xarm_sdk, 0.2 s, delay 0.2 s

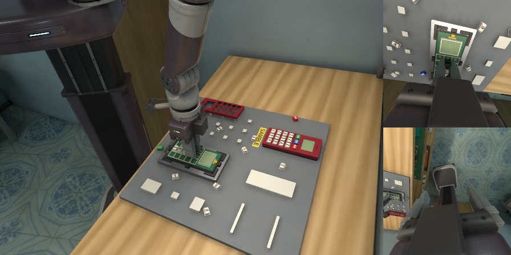R 342 -76 287, 0 0 -100, 0 -100 0, 94. L 228 362 54, 0 0 -100, 89 -46 0, 14. Base. Camera 716 427 572, -74 -9 -67, -1 99 -12
right.set_servo_cartesian([341.7, -76.4, 286.7, 179.9, 0.1, 0.0])
right.set_gripper_position(850)
left.set_servo_cartesian([227.8, 362.5, 53.9, 180.0, 0.2, 62.9])
left.set_gripper_position(128)
base.move(0.0, 0.0, 0.0)

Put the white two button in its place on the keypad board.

right.set_servo_cartesian([341.6, -76.4, 286.8, 180.0, 0.0, 0.0])
left.set_servo_cartesian([228.1, 362.9, 51.8, 180.0, 0.2, 62.9])
left.set_gripper_position(93)
